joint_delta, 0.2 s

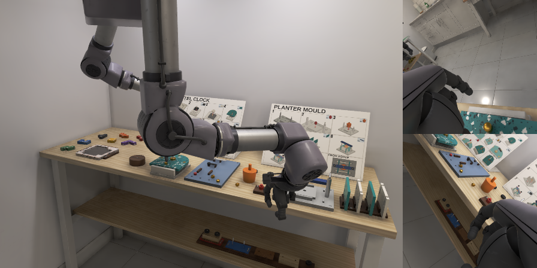R joints -5 -1 91 36 -77 -78, 358 -156 85, -1 2 -100, 30 95 2, 20, tips 15 22 108, 23 71 110, 5 43 74, -11 40 66, -27 38 59. L joints -28 36 99 73 -74 -102, 185 362 91, 0 0 -100, 9 100 0, 64, tips 15 7 124, 25 -100 126, 5 -44 75, -11 -40 66, -27 -38 59. Torso joints 790. Base. Camera -83 -730 511, 34 89 -28, 94 -35 2

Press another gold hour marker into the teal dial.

R500500500500500500499t500500500i500500500m500500500r500500500l500500500 L530466492461460503485t500488499i499510500m500500500r500500500l500500500 B500500500
